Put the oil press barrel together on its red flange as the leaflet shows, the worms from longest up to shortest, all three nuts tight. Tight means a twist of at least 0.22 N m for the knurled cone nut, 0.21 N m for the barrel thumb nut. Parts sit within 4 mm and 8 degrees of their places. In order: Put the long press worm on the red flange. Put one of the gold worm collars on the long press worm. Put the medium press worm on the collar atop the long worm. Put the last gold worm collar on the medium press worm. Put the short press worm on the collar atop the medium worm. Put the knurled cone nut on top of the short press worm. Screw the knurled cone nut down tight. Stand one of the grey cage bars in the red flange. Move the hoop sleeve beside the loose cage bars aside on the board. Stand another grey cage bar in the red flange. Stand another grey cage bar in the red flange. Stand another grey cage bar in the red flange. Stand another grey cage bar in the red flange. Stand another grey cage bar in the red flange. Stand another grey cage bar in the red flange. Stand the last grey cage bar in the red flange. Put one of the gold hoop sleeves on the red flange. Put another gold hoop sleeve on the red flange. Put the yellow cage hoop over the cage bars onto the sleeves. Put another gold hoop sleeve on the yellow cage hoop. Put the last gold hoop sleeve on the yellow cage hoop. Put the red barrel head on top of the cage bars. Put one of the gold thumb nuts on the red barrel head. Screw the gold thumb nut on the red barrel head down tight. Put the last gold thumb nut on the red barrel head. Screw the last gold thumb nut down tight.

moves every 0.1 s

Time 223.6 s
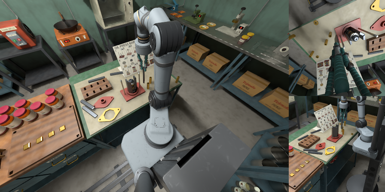C557 R500618386501600502440502420020e519539329

R484525489498508501500
R489524492
R486516491
R481508488
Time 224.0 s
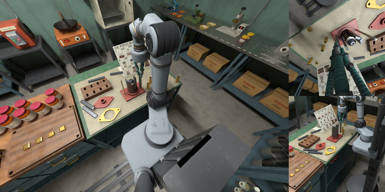C557 R493628381500600500434500425020e516539328

R481505487
R484504489
R488503492500500500500
R493501496
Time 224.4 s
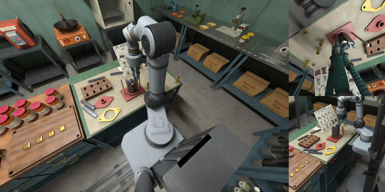C557 R487631377501600501434501425020e513539326

R497499498
hold
hold
hold
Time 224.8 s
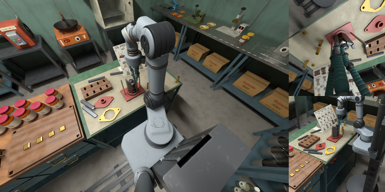C557 R486631376501600500434501425020e513539326

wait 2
R500499500
R498500502
R497501504
R497501505
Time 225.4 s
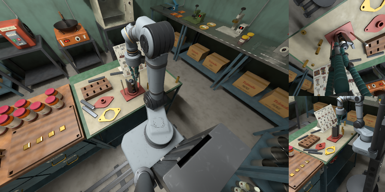C557 R485631377501600500434501425020e512539328

R498501504
R499502503
R499503502
R499503502
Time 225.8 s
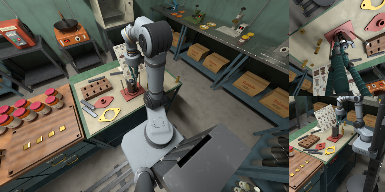C557 R485633379501600500434501425020e511539329

R499503501
R500503500
R500504500
R500504499
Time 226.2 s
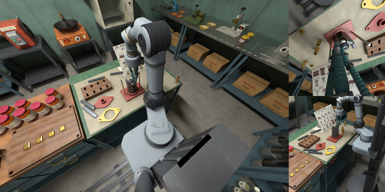C557 R484635379501600500434501425020e510540330

R500504499
R500504500
R500504500
R500503500
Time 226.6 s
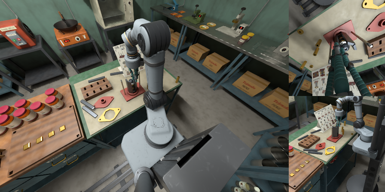C557 R484637379501600500434501425020e510540331

R500503499
R500503499
R500503500
R500502500
